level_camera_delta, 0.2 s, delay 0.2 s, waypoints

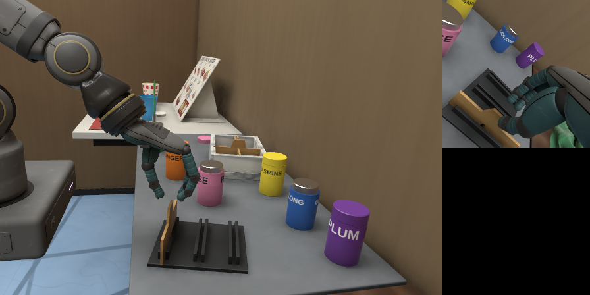R -61 204 436, 10 100 0, 100 -10 -1, 20, tips 13 23 104, 18 56 105, 3 56 105. Base. Camera 293, 2 29 96, 100 -7 0

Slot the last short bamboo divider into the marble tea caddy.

R500522500500501501490t500505500i500496500m500495500 B500500500
